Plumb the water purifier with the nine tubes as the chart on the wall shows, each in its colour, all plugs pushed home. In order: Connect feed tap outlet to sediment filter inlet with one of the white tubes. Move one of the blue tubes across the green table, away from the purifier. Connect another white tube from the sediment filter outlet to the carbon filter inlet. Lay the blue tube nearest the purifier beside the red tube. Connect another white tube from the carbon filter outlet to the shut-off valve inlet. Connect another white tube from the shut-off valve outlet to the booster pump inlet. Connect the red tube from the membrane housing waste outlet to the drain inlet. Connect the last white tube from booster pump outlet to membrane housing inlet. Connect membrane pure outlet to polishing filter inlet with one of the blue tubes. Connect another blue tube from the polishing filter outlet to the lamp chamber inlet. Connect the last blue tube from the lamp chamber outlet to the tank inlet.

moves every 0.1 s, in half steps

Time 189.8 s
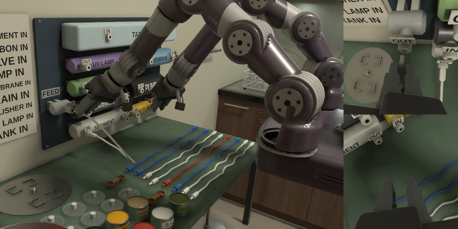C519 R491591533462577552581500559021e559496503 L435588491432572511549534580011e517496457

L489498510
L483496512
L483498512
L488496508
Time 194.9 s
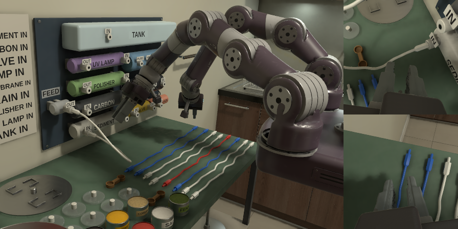C519 R526615586509578562599500486021e556513533 L461599508449576460449511585021e526518484

R529522545502524499500 L539556498508464504500
R524520543502526499500 L537560490506462504500
R519518538500526500500 L534562482506462504500
R513514534500528500500 L534564476506464504500
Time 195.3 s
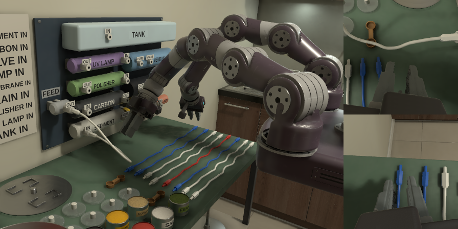C519 R531619595520578560595500469021e555520540 L468610508457576451430506571021e526530488

R507512529500530500500 L532564470506464506500
R504510524501528502500 L530558469506466506500
R502506512503518501500 L518536479503478503500
hold
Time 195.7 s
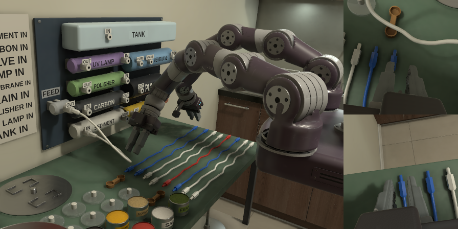C519 R532622602531578554586500450021e554528544 L474624502467576444414500550021e525538489

hold
R501496497
L501498497
hold
hold
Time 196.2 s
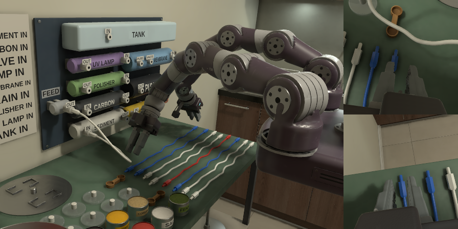C519 R532622602531578555586500450021e554528544 L475624502468576444413500550021e525538489

R499496496 L499498496
hold
hold
hold
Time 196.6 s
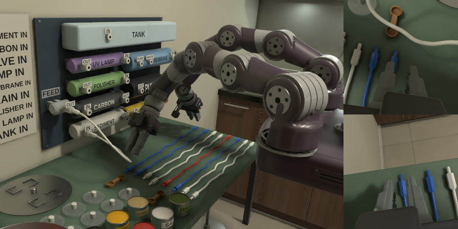C519 R532622601531578555587500450021e554528544 L474624502468576444413500550021e525538489

R501516497 L501510485
R501532496501498497500 L499522471502498499500
R501530496 L497528465
R499520496 L498528469503498501500
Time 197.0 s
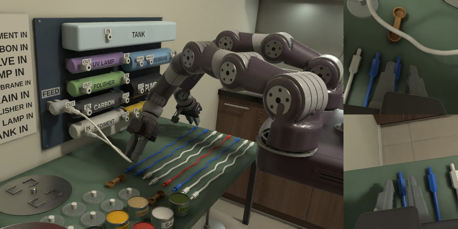C519 R531627601532577555587499451021e553532544 L474628498468577444413500549021e523538488

R501524496 L502532480
R503530497 L501532491
R502526499 L501524497
R502516499 L501516497
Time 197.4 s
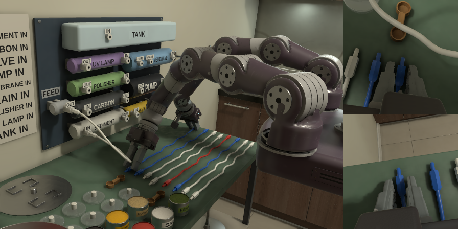C519 R531633601532577555587499450021e552538544 L474635495468577444413499549021e522542487

R501506497 L501508497
hold
hold
hold
R501502497500500500479 L501506497500500500479
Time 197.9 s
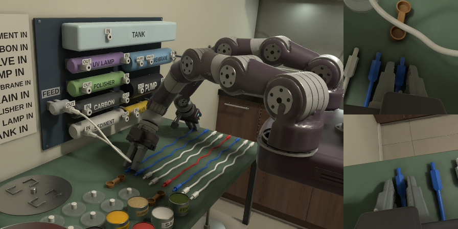C519 R531633601532577556587500450021e552538544 L474635495468577444413499549021e522543488

hold
R503502497499500498500
R501502497 L497504499502500499500
hold
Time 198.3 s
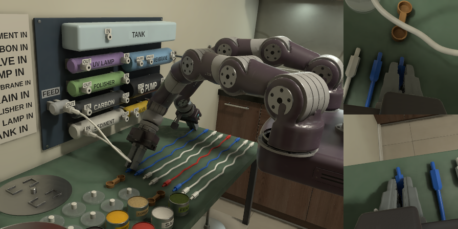C519 R531633601532577556587500450011e552539544 L474635495469576444413500549011e522543488

hold
R510468511 L507474515
R521434525 L518442528
R530418526 L529424531
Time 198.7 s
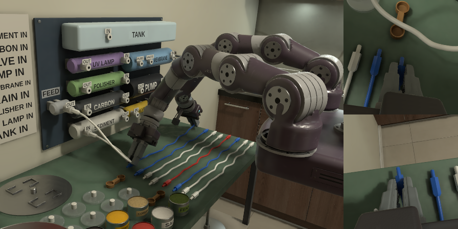C519 R533627604532577556587500451011e554533545 L475630499468577444413499549011e524538489

R542428512 L538428519
R554448486 L548448499
R566470464 L560468476499500498500
R575486446 L570486456499502498500
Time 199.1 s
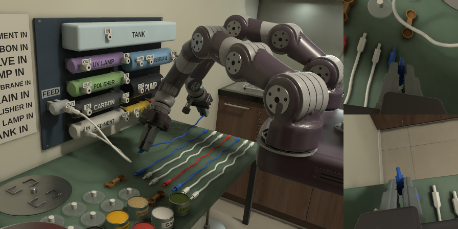C519 R544617602531577556587500451011e559518545 L485618499468577445413499549011e530525489

R581492438500502500500 L578494443
R586494434500504500500 L583498439
R586496434 L583498439499500498500
R584496435 L583500439
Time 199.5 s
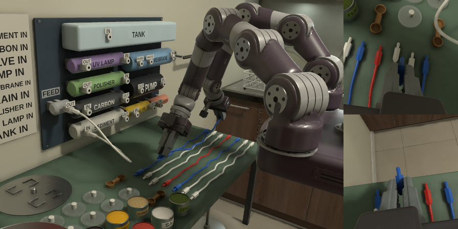C519 R561616589532577555586500450011e565509540 L501618487467577445414499551011e537513488

R584496435 L583500437499500498500
R586498434 L583498437
R586498434502502499500 L583498439499500498500
R583498433 L581500440
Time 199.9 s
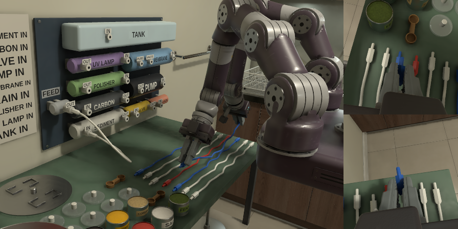C519 R579616575533577555586500449011e570504536 L519617475466577446414499552011e546507487

R580500436500502500500 L579504440499500498500
R569514448 L565518449499500498500
R557532460 L550536459
R535556478 L527558472499500498500
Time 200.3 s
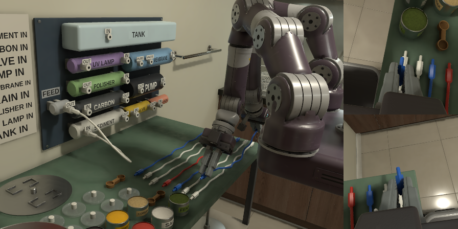C519 R594619564533577555585500448011e572507533 L532621464466576445415499552011e554508489

R516570493 L510570484
R506560498 L501560491
R499538498 L501540497
R501520496 L502522499
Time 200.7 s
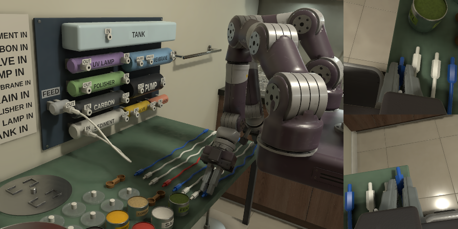C519 R596632564534576555585499448011e569520536 L533633463466576445415500552011e553520493

R501510496 L501510497
L501506497
hold
hold
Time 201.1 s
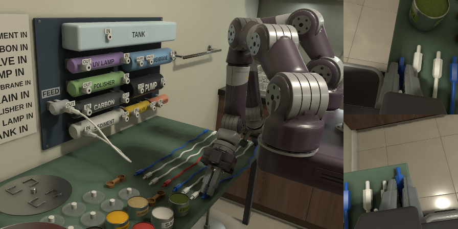C519 R596633564534577555585499448011e569521536 L533634463466576445415499553011e554520494

hold
R501498497500502500510 L501506497502500499510
R501498497500502500505 L501506497502500499505
R499492498 L503502495501500497500
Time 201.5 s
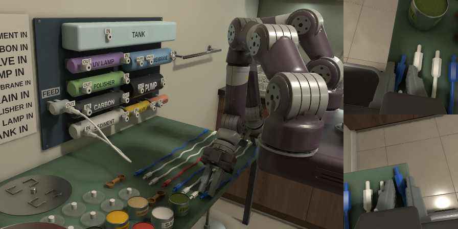C519 R596634564534577554585499447016e569521536 L533634463466576445415500553016e554520494

R494460496500500500505 L497470503502500499505
R482430497 L489436510502500499500
R461436509 L467436521
R440462522 L443460531
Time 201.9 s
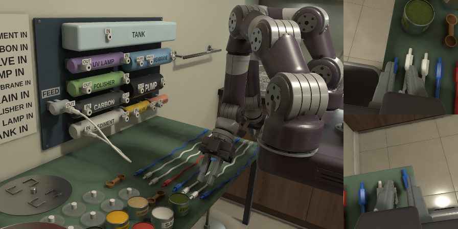C519 R593624564534577554585500447021e570510533 L531626465466577446415499553021e552511490

R419484535499502498500 L421482543
R407498543 L406496548498502501500
R403502544500502500500 L402500549
R407502543 L404500546501502502500
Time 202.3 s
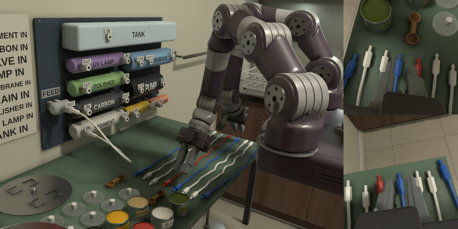C519 R572622573535577553584499446021e564510535 L512623475467577445415501553021e540513488

R416500538499500503500 L407498545501502504500
R428500532499500503500 L416498540
R458500518 L449498523
L482498508501502502500
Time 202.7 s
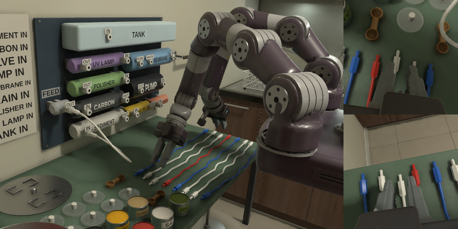C519 R558622580534578553584499446021e559513537 L496623483466577446415500553021e532518487

L500498500
hold
R501498497500500500500
hold
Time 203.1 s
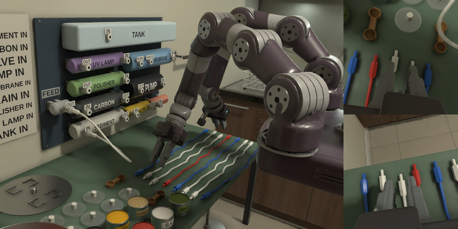C519 R558622580534578553584500446021e559513537 L496623484465577446416500554021e532518487

R499512498502500499494 L499510490
R499534496504500499500 L499530471500498500500
R498548494504500499500 L501542466
R498544494 L502540480
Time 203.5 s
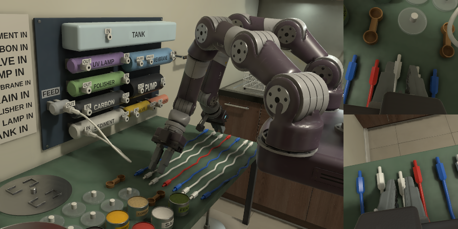C519 R557628580535577554584500446015e557520537 L495629480466577446415500553021e530521487

R499532496 L500532494
R501522497 L502522499
R501512497 L504512499
L501504497
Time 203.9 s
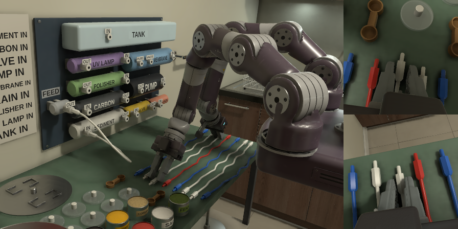C519 R557634580535576554584500446015e555525537 L495634479466577445415500553021e530526488

hold
hold
R501500497500500500485 L499500498500500500479
hold
